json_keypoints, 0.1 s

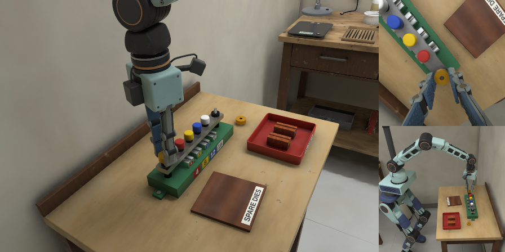R 611 122 95, 0 0 -100, -100 8 0, 27. Base. Camera 200 350 465, 67 -48 -56, -62 -78 -7
{"arm": {"points": [611.5, 121.9, 215.4, 634.4, 120.2, 95.3, 587.7, 123.9, 95.5]}, "base": [0.0, 0.0, 0.000]}

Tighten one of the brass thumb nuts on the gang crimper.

{"arm": {"points": [611.2, 122.7, 215.4, 619.4, 116.5, 95.5, 602.8, 127.6, 95.4]}, "base": [-0.2, 0.0, 0.000]}
